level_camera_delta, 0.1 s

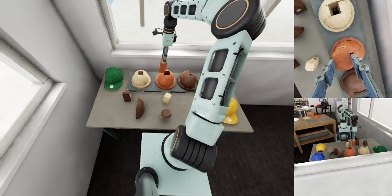R 124 456 624, 0 100 0, 6 0 100, 45. Base. Camera 732, 0 85 53, 100 0 0

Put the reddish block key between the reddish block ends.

R539504512500498500486 B500500500
